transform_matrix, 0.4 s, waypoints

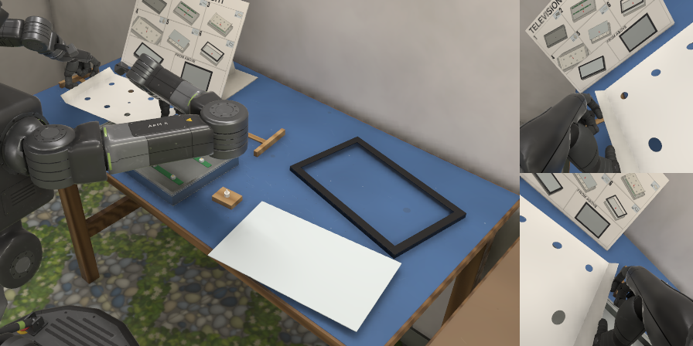R 503 -131 77, 0 0 -100, 100 -2 0, 30, tips 16 16 107, 16 78 107, 6 43 74, -10 40 66, -21 39 60. L 511 207 78, 0 0 -100, -100 2 0, 30, tips 16 -16 107, 16 -79 107, 7 -43 74, -10 -41 66, -22 -39 60. Base. Camera -518 -1014 971, 66 41 -63, 52 -85 0
right matrix: 0.024 1.000 -0.001 0.503 1.000 -0.024 0.000 -0.131 0.000 -0.001 -1.000 0.077; gripper: 0.030; thumb: 0.016 0.016 0.107; index: 0.016 0.078 0.107; middle: 0.006 0.043 0.074; ring: -0.010 0.040 0.066; little: -0.021 0.039 0.060
left matrix: -0.023 -1.000 0.000 0.511 -1.000 0.023 0.000 0.207 0.000 0.000 -1.000 0.078; gripper: 0.030; thumb: 0.016 -0.016 0.107; index: 0.016 -0.079 0.107; middle: 0.007 -0.043 0.074; ring: -0.010 -0.041 0.066; little: -0.022 -0.039 0.060
base: 0.000 0.000 0.000

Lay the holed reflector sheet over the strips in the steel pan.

right matrix: 0.003 1.000 0.000 0.496 1.000 -0.003 0.001 -0.153 0.001 0.000 -1.000 0.077; thumb: 0.018 0.016 0.107; index: 0.016 0.079 0.107
left matrix: -0.008 -1.000 0.001 0.498 -1.000 0.008 0.001 0.180 -0.001 -0.001 -1.000 0.078; gripper: 0.031; thumb: 0.019 -0.015 0.107; ring: -0.010 -0.040 0.065; little: -0.022 -0.039 0.059
